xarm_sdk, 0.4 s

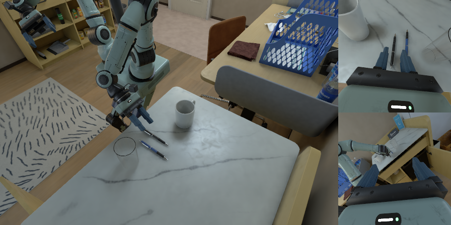R 264 -74 263, 25 94 -24, 86 -33 -39, 94. L 247 461 57, 1 79 -62, 100 -1 0, 35. Camera 554 823 653, -52 -41 -75, -61 79 -2
right.set_servo_cartesian([264.2, -74.3, 263.4, -122.2, -62.7, 14.6])
right.set_gripper_position(850)
left.set_servo_cartesian([246.8, 460.9, 56.6, -180.0, -51.9, 89.3])
left.set_gripper_position(312)

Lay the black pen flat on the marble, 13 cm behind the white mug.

right.set_servo_cartesian([264.3, -73.8, 263.4, -122.2, -62.7, 14.6])
left.set_servo_cartesian([244.9, 497.4, 20.7, -180.1, -51.9, 89.4])
